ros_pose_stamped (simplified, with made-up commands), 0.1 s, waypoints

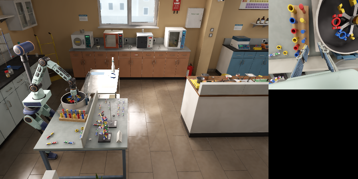R 490 -73 196, 0 0 -100, -17 99 0, 40. Base. Camera 1115 -1753 1351, 4 86 -51, 100 -4 1
pose: {position: {x: 0.4898, y: -0.0730, z: 0.1964}, orientation: {x: -0.084, y: 0.996, z: 0.001, w: 0.001}}
gripper: {position: 0.0400}
base: {forward: 0.0000, left: 0.0000, turn_left: 0.000}

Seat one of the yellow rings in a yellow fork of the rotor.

pose: {position: {x: 0.5188, y: -0.1548, z: 0.1719}, orientation: {x: -0.120, y: 0.993, z: -0.002, w: 0.005}}
gripper: {position: 0.0394}
base: {forward: 0.0002, left: 0.0001, turn_left: 0.000}
